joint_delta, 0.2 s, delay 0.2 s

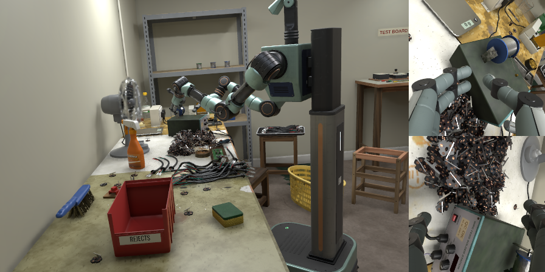R joints 31 -8 91 26 -97 -40, 622 -62 124, 33 55 -76, 50 59 64, 126, tips 0 -73 146, 12 71 147, -12 71 147. L joints 45 -12 73 18 -76 95, 743 34 182, 58 -48 -66, -20 -87 46, 15, tips 0 17 146, 12 -15 146, -12 -15 146. Torso joints 631. Base. Camera -592 1625 502, 57 -79 -23, -82 -57 -7

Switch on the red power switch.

R528489399497554379500t500500500i500500500m500500500 L563484303558700422501t500500500i500500500m500500500 B500500500
